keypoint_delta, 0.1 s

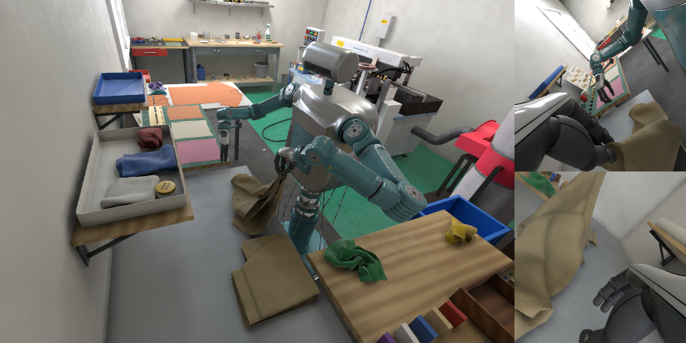R -116 709 1067, -1 99 -15, 1 -15 -99, 37, tips 16 21 124, 21 73 126, 4 74 125. L 133 535 736, -14 98 16, 63 21 -75, 0, tips 15 -34 125, 22 -49 125, 4 -48 126. Base. Camera 860, 4 59 80, 100 -7 0

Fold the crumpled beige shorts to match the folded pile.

R494500466500499498498503510t500505499i500495499m500497499 L504495504499501499499501499t504463483i496522489m501512493 B500500500
